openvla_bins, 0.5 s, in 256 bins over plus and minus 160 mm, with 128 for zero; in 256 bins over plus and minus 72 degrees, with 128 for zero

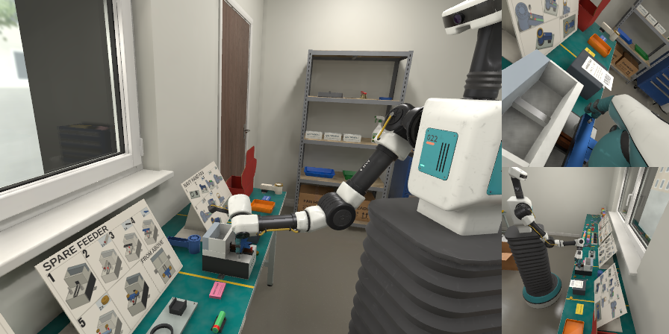R -33 285 1045, -4 95 30, 23 -28 93, 96, tips 15 -12 123, 24 106 124, 7 106 125, -10 40 66, -21 39 60. Base. Camera 1424, 4 -96 -27

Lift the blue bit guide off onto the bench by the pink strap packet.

128 128 128 128 128 128 217 128 139 131 127 120 130 128 121 129 128 128 127 128 128 127 128 128 128
